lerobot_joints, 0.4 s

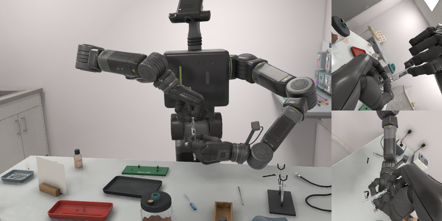R joints 108 34 -105 94 132 -52 -42, 448 -31 225, -2 8 -100, 2 100 8, 0, tips 18 35 106, 20 56 108, 7 44 64, -9 41 57, -21 41 51. L joints 78 28 -114 75 -147 -57 -38, 436 -40 177, -65 -73 21, -75 67 2, 0, tips 18 -36 106, 19 -55 108, 7 -45 62, -11 -43 55, -23 -42 51. Torso joints 371. Base. Camera 1377 -72 502, -97 -5 -24, -4 100 -4
{"right_j1.pos": 108.0, "right_j2.pos": 34.4, "right_j3.pos": -104.6, "right_j4.pos": 93.6, "right_j5.pos": 132.1, "right_j6.pos": -52.0, "right_j7.pos": -42.5, "right_grip.pos": 0, "right_thumb_x.pos": 17.7, "right_thumb_y.pos": 34.8, "right_thumb_z.pos": 106.1, "right_index_x.pos": 19.8, "right_index_y.pos": 55.9, "right_index_z.pos": 108.0, "right_middle_x.pos": 6.6, "right_middle_y.pos": 43.6, "right_middle_z.pos": 63.7, "right_ring_x.pos": -9.5, "right_ring_y.pos": 41.4, "right_ring_z.pos": 57.0, "right_little_x.pos": -21.5, "right_little_y.pos": 40.7, "right_little_z.pos": 51.5, "left_j1.pos": 77.9, "left_j2.pos": 27.5, "left_j3.pos": -113.5, "left_j4.pos": 75.0, "left_j5.pos": -147.1, "left_j6.pos": -57.4, "left_j7.pos": -37.6, "left_grip.pos": 0, "left_thumb_x.pos": 17.8, "left_thumb_y.pos": -35.7, "left_thumb_z.pos": 105.9, "left_index_x.pos": 18.8, "left_index_y.pos": -55.3, "left_index_z.pos": 107.8, "left_middle_x.pos": 6.6, "left_middle_y.pos": -45.4, "left_middle_z.pos": 62.4, "left_ring_x.pos": -10.6, "left_ring_y.pos": -43.3, "left_ring_z.pos": 55.3, "left_little_x.pos": -22.5, "left_little_y.pos": -42.4, "left_little_z.pos": 50.9, "t1.pos": 370.7, "forward.pos": 0.0, "left.pos": 0.0, "turn_left.pos": 0.0}

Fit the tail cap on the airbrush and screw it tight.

{"right_j1.pos": 128.0, "right_j2.pos": 31.4, "right_j3.pos": -127.2, "right_j4.pos": 108.5, "right_j5.pos": 113.7, "right_j6.pos": -27.3, "right_j7.pos": 7.9, "right_grip.pos": 1, "right_thumb_x.pos": 18.4, "right_thumb_y.pos": 43.6, "right_thumb_z.pos": 101.4, "right_index_x.pos": 20.1, "right_index_y.pos": 47.7, "right_index_z.pos": 103.6, "right_middle_x.pos": 6.6, "right_middle_y.pos": 44.6, "right_middle_z.pos": 62.8, "right_ring_x.pos": -10.5, "right_ring_y.pos": 42.3, "right_ring_z.pos": 56.5, "right_little_x.pos": -21.5, "right_little_y.pos": 41.8, "right_little_z.pos": 50.4, "left_j1.pos": 78.0, "left_j2.pos": 27.6, "left_j3.pos": -113.5, "left_j4.pos": 75.1, "left_j5.pos": -147.1, "left_j6.pos": -57.4, "left_j7.pos": -37.5, "left_grip.pos": 0, "left_thumb_x.pos": 20.2, "left_thumb_y.pos": -54.7, "left_thumb_z.pos": 95.0, "left_index_x.pos": 24.0, "left_index_y.pos": -35.2, "left_index_z.pos": 90.7, "left_middle_x.pos": 6.6, "left_middle_y.pos": -45.4, "left_middle_z.pos": 61.9, "left_ring_x.pos": -10.8, "left_ring_y.pos": -43.5, "left_ring_z.pos": 54.9, "left_little_x.pos": -21.6, "left_little_y.pos": -42.1, "left_little_z.pos": 50.2, "t1.pos": 369.9, "forward.pos": 0.0, "left.pos": 0.0, "turn_left.pos": 0.0}
